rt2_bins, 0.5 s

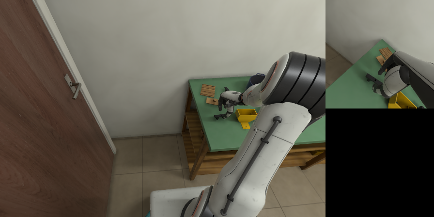R 591 -268 60, 0 -1 -100, 99 10 0, 22, tips 21 36 177, 22 96 178, 9 62 106, -14 57 94, -30 56 85. Base. Head -5 48. Camera 20 148 767, 67 -6 -74, -9 -100 0

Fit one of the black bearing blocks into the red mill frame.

0 128 128 111 128 128 128 231 128 134 128 128 123 128 128 128 128 128 128 128 128 128 128 128 128 128 128 128
